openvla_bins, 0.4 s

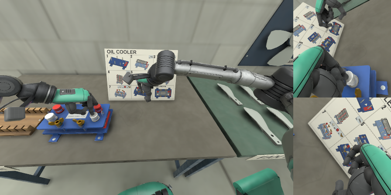R -13 -6 464, -3 73 69, -42 -63 65, 21, tips 17 22 106, 17 72 107, 7 43 74, -10 40 66, -22 39 60. L -225 63 403, 14 69 72, -83 47 -29, 0, tips 21 -44 80, 18 -45 124, 6 -43 74, -10 -40 66, -22 -39 60. Base. Head -15 36. Camera 1297, 3 -73 -68

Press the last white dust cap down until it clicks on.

128 128 128 128 128 128 56 128 128 128 128 128 128 128 128 128 128 128 128 128 128 128 110 128 102 128 128 128 0 128 128 128 128 128 128 128 128 128 128 128 128 128 128 128 128 128 128 128 128
